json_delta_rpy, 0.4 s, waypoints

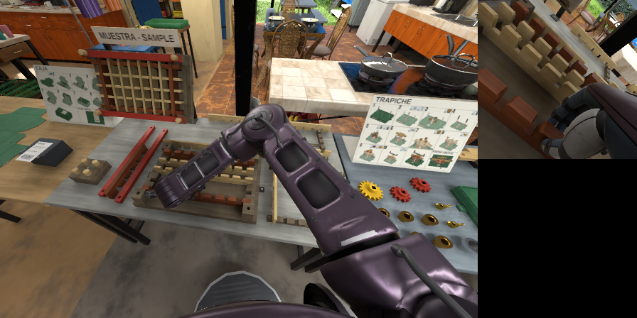R 435 112 71, -3 1 -100, 96 -27 -3, 12, tips 13 27 105, 19 51 105, 5 51 105, -9 36 47, -18 35 43. Base. Camera 128 -10 604, 64 -8 -76, -12 -99 0

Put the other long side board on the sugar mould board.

{"arm": {"position": {"x": 0.6, "y": -0.3, "z": -2.5}, "rotation": {"roll": 0.0, "pitch": 0.0, "yaw": 0.1}, "grip": 0.23, "thumb": {"thumb_x": -0.2, "thumb_y": -4.7, "thumb_z": 0.3}, "index": {"index_x": 0.0, "index_y": 4.4, "index_z": 0.4}, "middle": {"middle_x": 0.1, "middle_y": 4.7, "middle_z": 0.2}, "ring": {"ring_x": -0.3, "ring_y": -0.6, "ring_z": -0.2}, "little": {"little_x": 0.3, "little_y": 0.0, "little_z": -0.1}}}
